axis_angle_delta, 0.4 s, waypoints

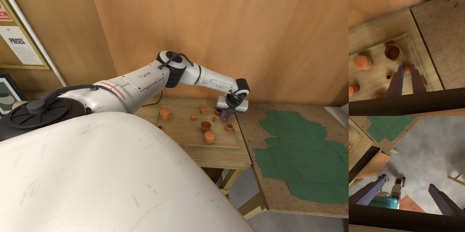R 390 -206 1276, 0 0 -100, 0 -100 0, 128. L 646 372 815, 26 22 -94, 64 -77 0, 20. Base. Head 57 44. Camera 115 69 1355, 39 60 -69, 84 -55 0

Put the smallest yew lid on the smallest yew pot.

right position: 0.0 0.0 0.0
left position: -0.1 0.0 0.5; gripper: 0.0
base: 0.1 0.0 0.0
